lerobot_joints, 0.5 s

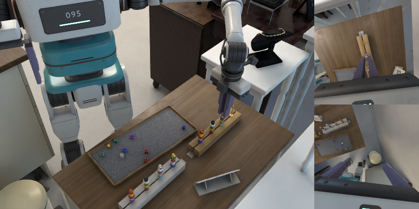R joints 142 36 -114 89 -50 100 -132, 426 -200 384, 0 0 -100, 0 -100 0, 128. L joints 106 71 -113 94 -86 81 133, 452 436 97, 0 0 -100, 93 37 0, 12. Torso joints 391. Camera 1153 -36 966, -66 21 -72, 30 95 0
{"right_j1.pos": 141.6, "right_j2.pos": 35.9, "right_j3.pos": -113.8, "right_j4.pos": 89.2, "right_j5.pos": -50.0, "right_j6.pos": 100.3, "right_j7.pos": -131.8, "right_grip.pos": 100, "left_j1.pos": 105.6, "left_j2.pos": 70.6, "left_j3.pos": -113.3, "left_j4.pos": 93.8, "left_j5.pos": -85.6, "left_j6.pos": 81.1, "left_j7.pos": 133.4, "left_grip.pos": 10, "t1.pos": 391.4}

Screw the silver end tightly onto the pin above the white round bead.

{"right_j1.pos": 141.9, "right_j2.pos": 35.6, "right_j3.pos": -113.6, "right_j4.pos": 88.3, "right_j5.pos": -49.7, "right_j6.pos": 101.0, "right_j7.pos": -132.1, "right_grip.pos": 100, "left_j1.pos": 106.8, "left_j2.pos": 70.6, "left_j3.pos": -113.9, "left_j4.pos": 93.8, "left_j5.pos": -85.0, "left_j6.pos": 81.6, "left_j7.pos": 70.5, "left_grip.pos": 6, "t1.pos": 386.3}
